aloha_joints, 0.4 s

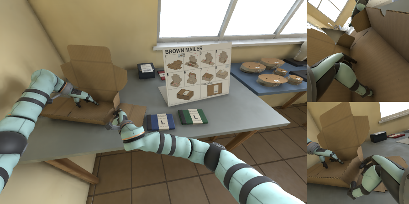R joints 64 13 -59 98 16 -72 149, 531 173 39, 24 85 -47, 96 -27 0, 27, tips 13 12 90, 13 66 91, 5 36 63. L joints 69 46 -14 44 119 -112 -48, 651 328 13, 9 0 -100, -12 99 -1, 57, tips 13 6 103, 13 -89 104, 5 -37 62. Torso joints 144. Base. Head -3 30. Camera 216 -7 455, 71 -4 -70, -5 -100 1
[1.207, 0.795, -0.253, 0.772, 2.076, -1.955, -0.840, 0.71, 0.013, 0.006, 0.103, 0.013, -0.089, 0.104, 0.005, -0.037, 0.062, 1.112, 0.235, -1.028, 1.718, 0.279, -1.250, 2.599, 0.33, 0.013, 0.012, 0.090, 0.013, 0.066, 0.091, 0.005, 0.036, 0.063, 0.144, 0.000, 0.000, 0.000, -0.052, 0.520]

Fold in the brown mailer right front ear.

[1.217, 0.773, -0.240, 0.685, 2.073, -1.945, -0.918, 0.68, 0.009, 0.005, 0.103, 0.013, -0.089, 0.104, 0.005, -0.036, 0.063, 1.120, 0.232, -1.027, 1.704, 0.285, -1.245, 2.596, 0.34, 0.013, 0.012, 0.090, 0.013, 0.066, 0.091, 0.005, 0.037, 0.062, 0.142, 0.000, 0.000, 0.000, -0.055, 0.520]
